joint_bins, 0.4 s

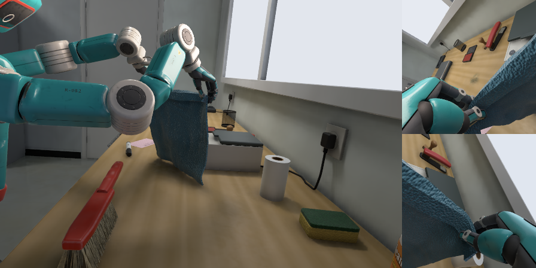R joints 85 41 -31 79 40 -100 24, 458 -266 226, 11 -3 -99, 96 -25 11, 0, tips 15 39 79, 11 48 82, 2 44 82, -8 43 80, -19 44 72. L joints 115 -12 -83 46 60 -90 69, 460 -62 226, 13 2 -99, -96 -25 -13, 0, tips 12 -24 83, 14 -34 83, 2 -33 83, -8 -26 79, -18 -30 72. Torso joints 324. Camera -61 -677 287, 77 60 -22, 63 -77 9

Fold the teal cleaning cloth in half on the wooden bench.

120 135 133 144 133 118 133 0 128 128 128 128 128 128 128 128 128 128 129 128 128 128 128 132 137 121 150 143 120 140 0 128 128 128 128 128 128 128 128 128 128 128 128 128 128 128 128
